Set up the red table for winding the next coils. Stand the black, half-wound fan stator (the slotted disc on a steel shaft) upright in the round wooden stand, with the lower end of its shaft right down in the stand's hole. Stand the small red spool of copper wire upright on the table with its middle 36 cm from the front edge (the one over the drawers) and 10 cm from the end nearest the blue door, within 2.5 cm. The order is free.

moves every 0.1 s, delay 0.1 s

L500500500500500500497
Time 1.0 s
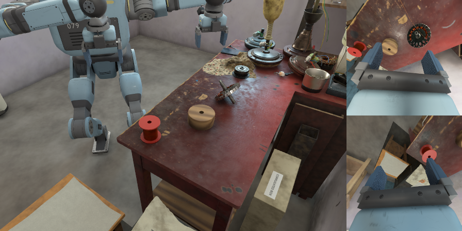C540 R439585427500600500598500520094e341559437 L534589473500600500598500520094e562559568

L500503501500501499500
L501507502499504496494
L502511503498507493500
L503514503498509491496
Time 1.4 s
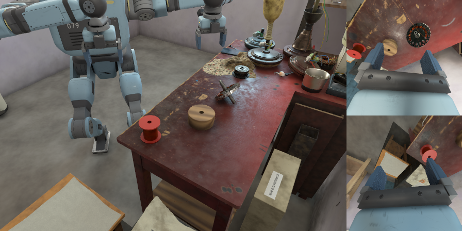C540 R439585427500600500598500520094e341559437 L534592474506600498599494514088e562561569

L504517504498511489500
L503518504497512488497
L503518504497512489500
L503518504497512489497
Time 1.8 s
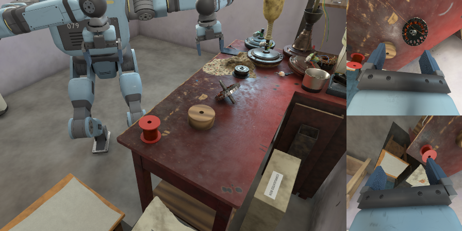C540 R439585428500600500598500520094e341559437 L536599476522597492597478497081e562565572

L504518504497511488500
L504517504497511488497
L504518504498512488500
L503518503498512488497
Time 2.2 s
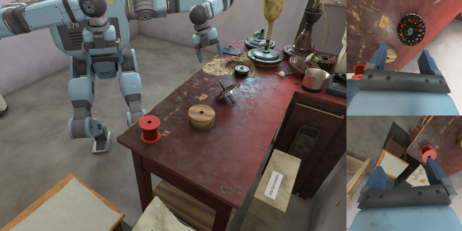C540 R439585428500600500598500520094e341559437 L538608478537591483589460481075e562570576

L504518502497512488500
L504518502497512488496
L505517501497512489500
L505517500497512489497
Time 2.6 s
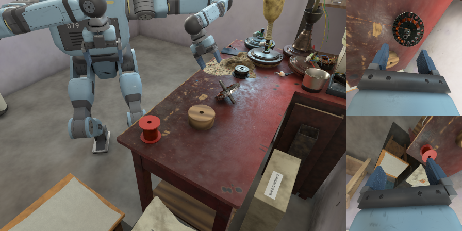C540 R439585428500600500598500520094e341559437 L539615478548583472578445469068e562573580

L506516499497511488500
L507515498497511489497
L507513497498509492500
L506510496499506494500
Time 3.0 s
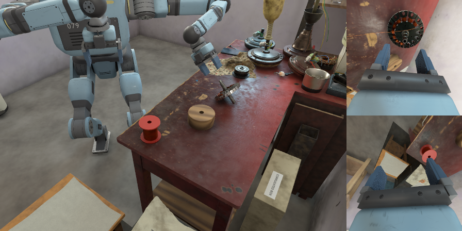C540 R439585428500600500598500520094e341559437 L542622477556572459560431459062e561578585

L504506496
L502502498500501499500
hold
hold
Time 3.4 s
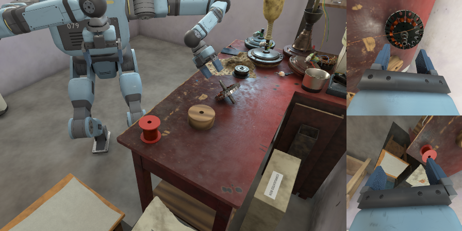C540 R439585428500600500598500520094e341559437 L544624476557570457556429457062e561578585

L501502499500500500491
L506508495
L513515491500499500481
L518521487
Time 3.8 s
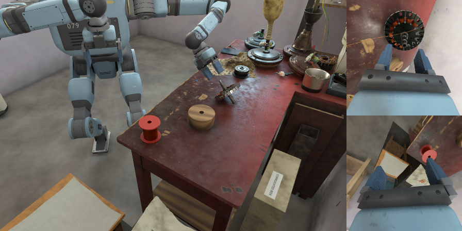C540 R439585428500600500598500520094e341559437 L546626475557570458556429457044e561577584

L519524486499500501491
L515519489
L510512493500500500500e501500493
Re500501499 L505505496e500503496
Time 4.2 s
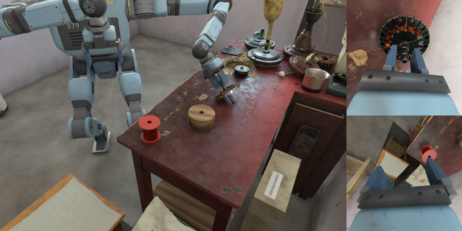C540 R439585428500600500598500520094e341560437 L553636469557571457557429458034e562575579

hold
hold
L500499500500500500466
hold
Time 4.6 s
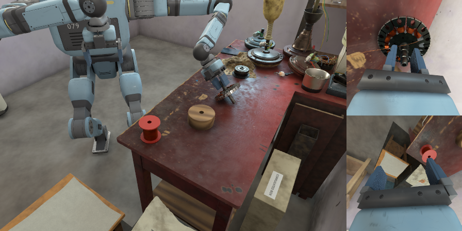C540 R439585428500600500598500520094e341560437 L554636469557571458557429458034e562576579

hold
hold
hold
hold
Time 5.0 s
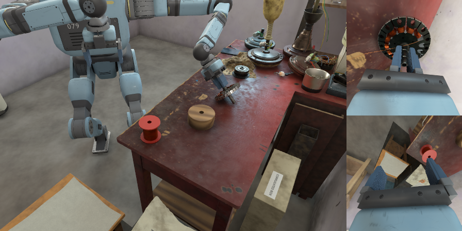C540 R439585427500600500598500520094e341560437 L554636469557571458557429458016e562576578

hold
hold
L500492500500500501500
L499482500501500502500
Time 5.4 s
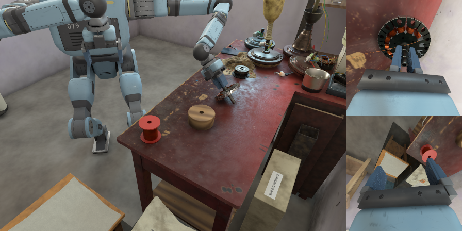C540 R439585427500600500598500520094e341560437 L554636469556571458557430458016e562576578

L497468498504500506500
L493458495507500509500
L487460485509500511500
R499500500 L481469475510500513500
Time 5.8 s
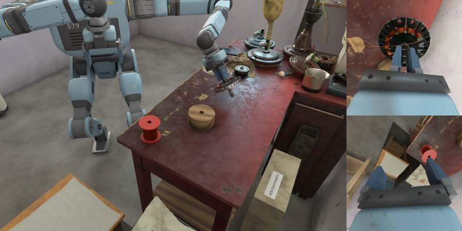C540 R439585428500600500598500520094e341560437 L552623468546582466566442452016e562575579

L477478468510500513500
L475484465509500513500
L474487464509500513500
L474488463510501513500
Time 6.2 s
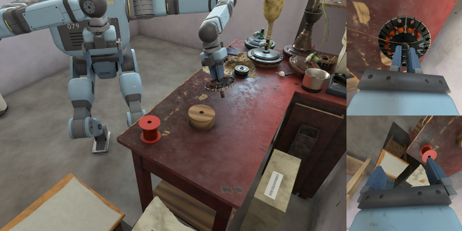C540 R439585427500600500598500520094e341560437 L541615451524596482577470444016e562565554

L474489464510501513500
L474488464510500513500
L475490465508500511500
L478493467505500508500
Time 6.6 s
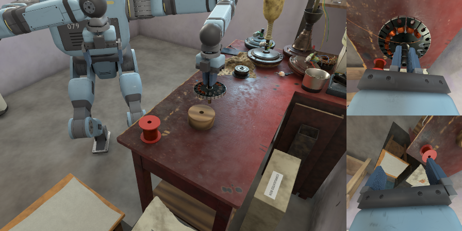C540 R439585427500600500598500520094e341560437 L529612435503600497580496440016e556560532

L485501478
L493505489
L498504497500500500500
hold
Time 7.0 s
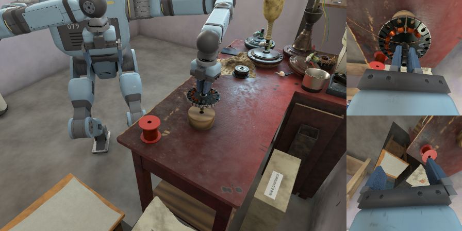C540 R439585427500600500598500520094e341560437 L525615428500600500580500440016e553561524

hold
hold
hold
hold
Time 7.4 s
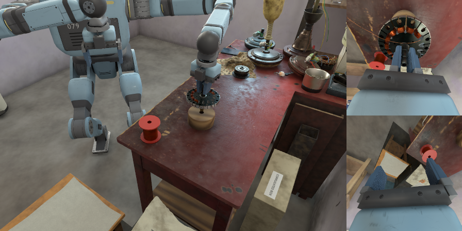C540 R439585427500600500598500520094e341560437 L525615428500600500580500440016e553561524

L500495502
hold
hold
hold
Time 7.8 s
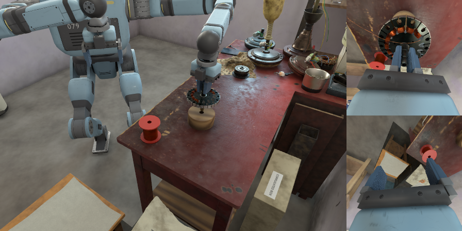C540 R439585427500600500598500520094e341560437 L525615429500600500580500440016e553561525

hold
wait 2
L499498501
L499500501
L499501501e499497498
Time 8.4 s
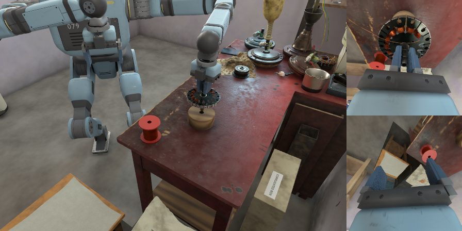C540 R439585427500600500598500520094e341560437 L525615429500600500580500440016e553561525

L499501500
L499501500
L500502501
L500502501
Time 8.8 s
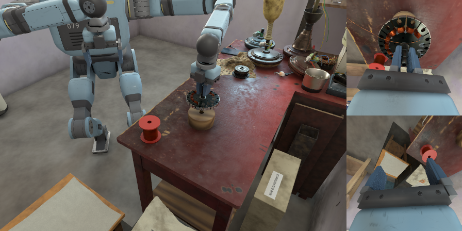C540 R439585427500600500598500520094e341560437 L525618428500600500580500440016e553561524

L499501501
L499501500
L499501500
L500501501
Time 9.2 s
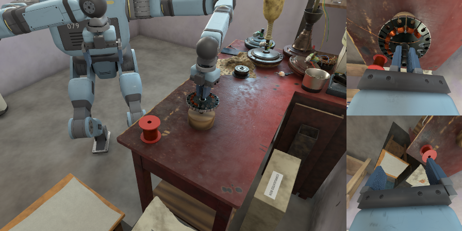C540 R439585427500600500598500520094e341560437 L525620428500600500580500440016e553562524

L500501501
L499501501
L499501500
L499502500
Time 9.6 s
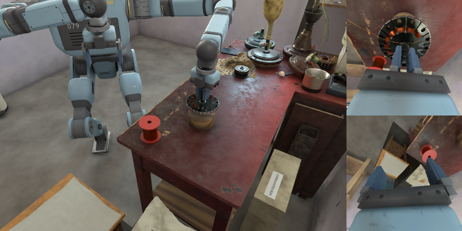C540 R439585427500600500598500520094e341560437 L525623429500600500580500440016e553563524

L500502501
L500501501
L499501501
L499501500
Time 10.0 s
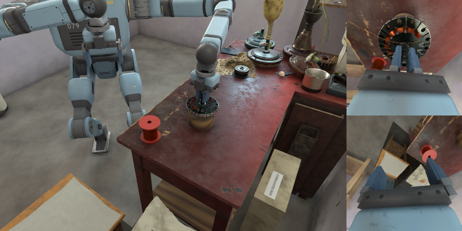C540 R439585427500600500598500520094e341560437 L525625429500600500580500440016e553564524

L500501500
L500501501
L499502501
L499502501
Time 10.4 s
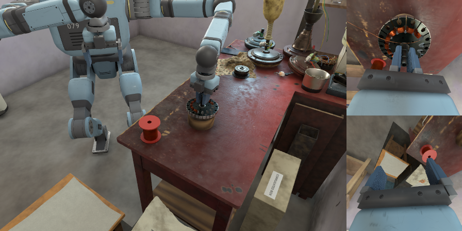C540 R439585427500600500598500520094e341560437 L525628429500600500580500440016e553565524

L500500500
hold
hold
L500497500
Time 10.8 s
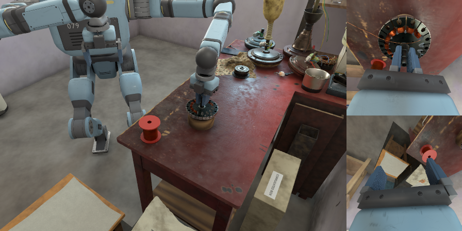C540 R439585427500600500598500520094e341560437 L525629429500600500580500440016e553565523

hold
hold
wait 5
L500500501500500499528
hold
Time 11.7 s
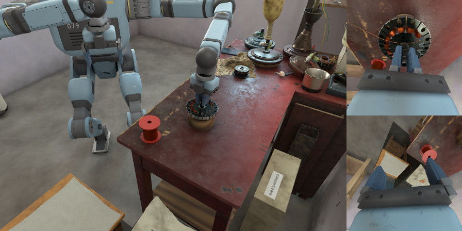C540 R439585427500600500598500520094e341560437 L525629429499600500580500440016e553565523

hold
L500500500
hold
hold
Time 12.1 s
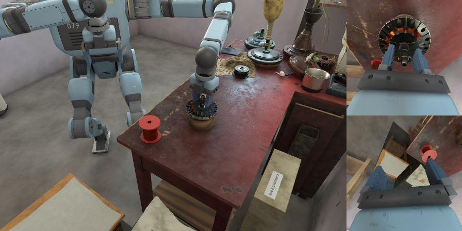C540 R439585427500600500598500520094e341560437 L525628429500600499580500440044e553565523

L500500501500500500507
L500492501
L499481500500500500507
L491473496498499502500
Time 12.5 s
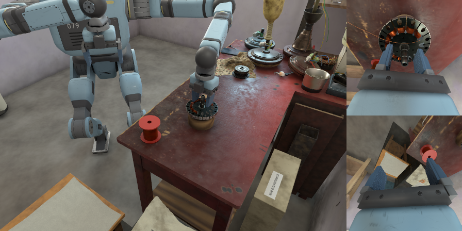C540 R439585427500600500598500520094e341560437 L525627429500600500580500440051e553565524

L480470491494497504507
L466482486492496505500e496494493
L455497482491496505508e492497484
L450504480491496505500e491501482
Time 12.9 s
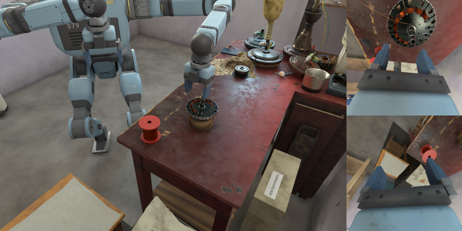C540 R439585428500600500598500520094e341559437 L513617424495599490583499444073e551562520

L450505480491495506507e490504480
L450505480491495506500e488503478
L450505480490496506507e487502478
L453511480491496506500e487504479
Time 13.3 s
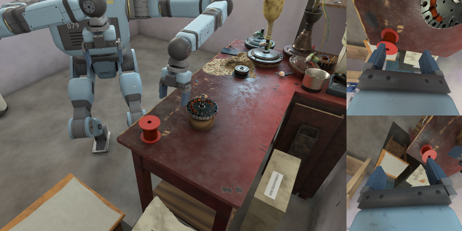C540 R439585428500600500598500520094e341559437 L494618416489597478586498450080e547563513

L459515481491496506507
L471517486493497504500
L485517491496498502500
L495511495
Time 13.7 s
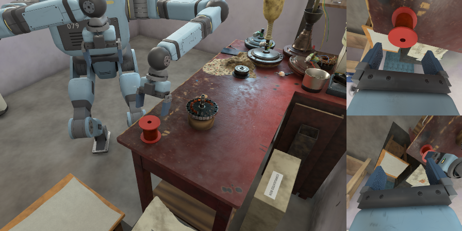C540 R439585427500600500598500520094e341560437 L476624408483592465589499455094e542566505

L500505499
hold
hold
L500500500
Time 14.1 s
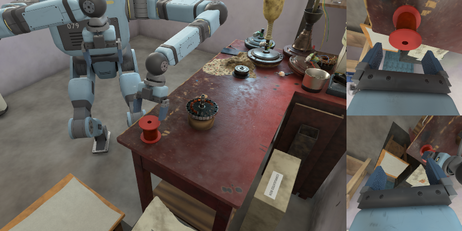C540 R439585427500600500598500520094e341560437 L475627407483592464590499455094e541567503

hold
L500500499
hold
L500501499
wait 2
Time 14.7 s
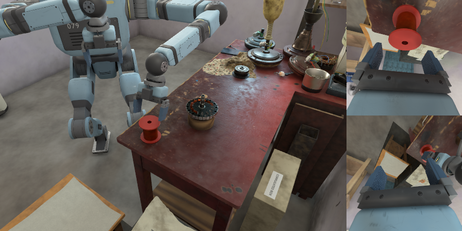C540 R439585427500600500598500520094e341560437 L475628407483592464590499455094e541567503

hold
L499508498500500501500
L498518496
L497525495
L497526495500501501500e495510493
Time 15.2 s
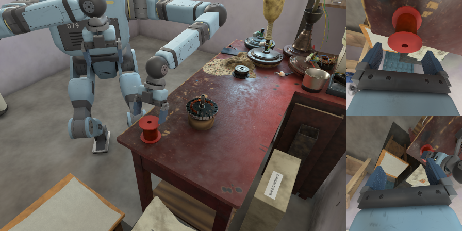C540 R439585428500600500598500520094e341560437 L475631406482591464590500455094e540570502

L498520496
L499513497
hold
L499502499
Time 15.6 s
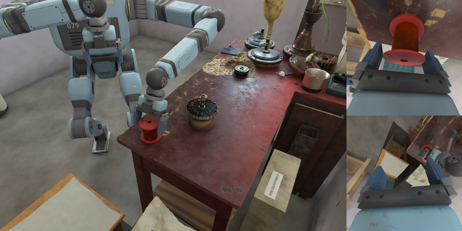C540 R439585427500600500598500520094e341559437 L474640404481591464589501455094e539573500

hold
L500500500500500500460
L500500500500500500460
L500500500500500500460
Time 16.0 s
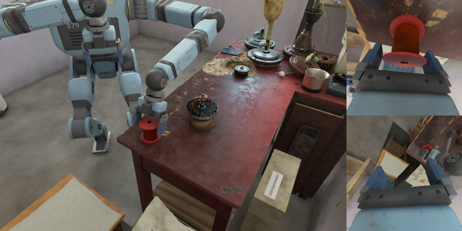C540 R439585427500600500598500520094e341559437 L473641404481591464589501455080e538574499

L500500500500500500490
L500500500500500500490
L500500500500500500490
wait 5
L502490499
L507481496
L521477488
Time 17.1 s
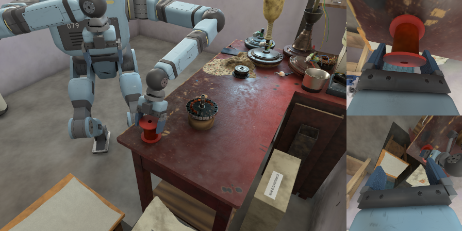C540 R439585427500600500598500520094e341559437 L475638403481591464589501455080e539573500

L535480481e503495504
L544488476499499500500e501497501
L547494474499499499500
L547497475
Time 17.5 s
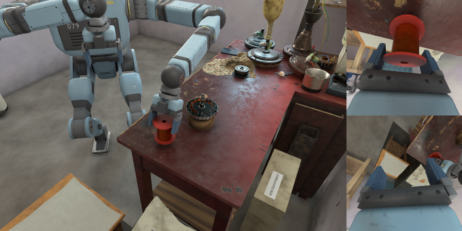C540 R439585427500600500598500520094e341560437 L490633394481591464589501455080e540572501

L547497474
L548497474
L547497474e489505488
Re500498500 L546500474e484507483
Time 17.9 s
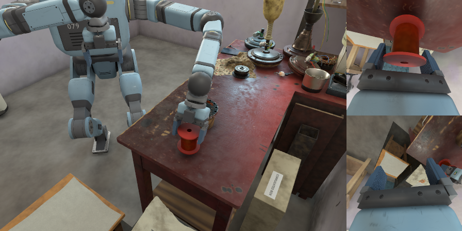C540 R439585427500600500598500520094e341560437 L512633383481591464589500455080e537576498

Re500500500 L544503476e480511480
Re500502500 L533511482e481513482
L519516489e485511487
L508514495
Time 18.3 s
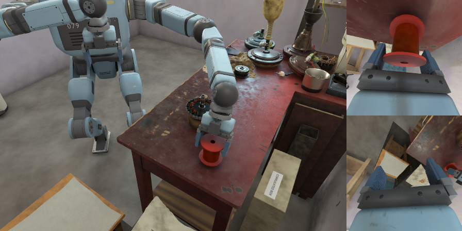C540 R439585427500600500598500520094e341560437 L529638373481591463589500455080e528582489

L502508499
hold
hold
hold
L500498501
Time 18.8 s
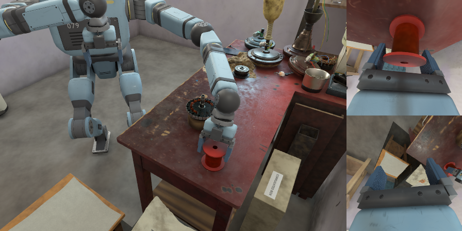C540 R439585427500600500598500520094e341560437 L530641373482591463589500455080e527583488

hold
hold
L500500500500500499514
hold
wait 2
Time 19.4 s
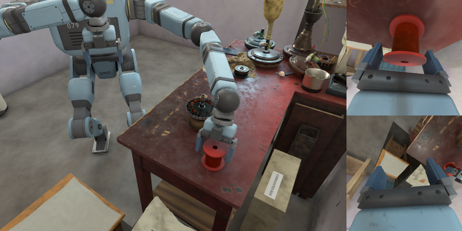C540 R439585427500600500598500520094e341560437 L530641373482591463589499455094e527583488

L500497501
L501489503
L502479505
L503470506
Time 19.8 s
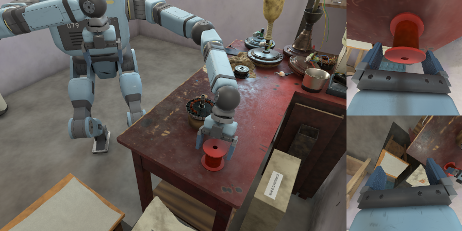C540 R439585427500600500598500520094e341560437 L530636374482591463589499455094e529581490

L504465507
Re500501500 L504465508e510481509
L503471507e508484508
L502480505e505489505
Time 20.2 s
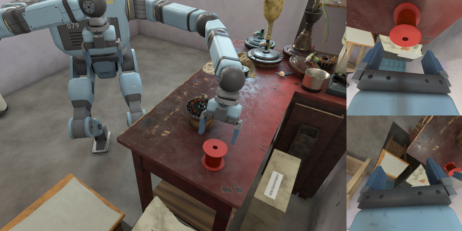C540 R439585428500600500598500520094e341560437 L531621377483591463589499455094e534574494

L502489502
L500496500
hold
hold
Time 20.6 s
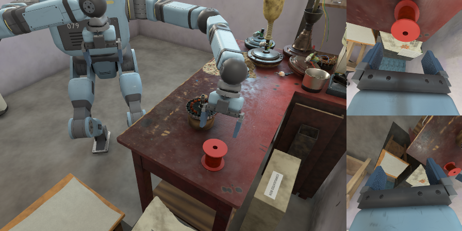C540 R439585427500600500598500520094e341560437 L532618378483591463589499455094e534572495

L500500500
hold
hold
hold
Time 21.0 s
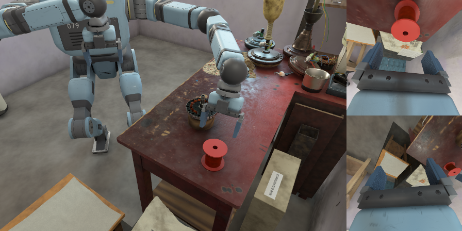C540 R439585427500600500598500520094e341560437 L532618378482591463589499455094e534572494

hold
hold
hold
hold
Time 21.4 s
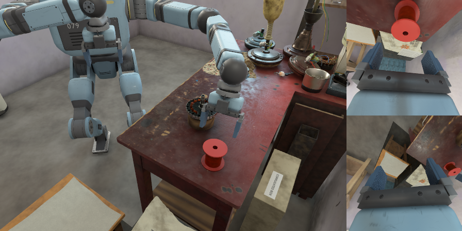C540 R439585427500600500598500520094e341560437 L532618378482591463589499455094e534572494

done
